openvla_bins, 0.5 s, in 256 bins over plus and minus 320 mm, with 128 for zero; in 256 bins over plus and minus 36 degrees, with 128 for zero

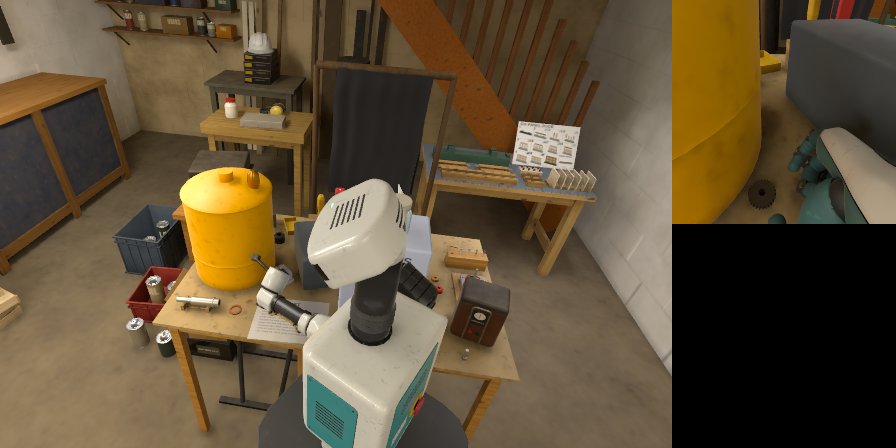R -245 220 1416, -49 52 71, 52 -48 71, 28, tips 16 17 107, 16 77 107, 6 44 74, -10 40 66, -22 39 60. Base. Camera 1038, 5 -82 -57

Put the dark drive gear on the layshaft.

127 129 132 128 132 134 76 128 128 128 128 128 128 128 128 128 128 128 128 128 128 128 128 128 128
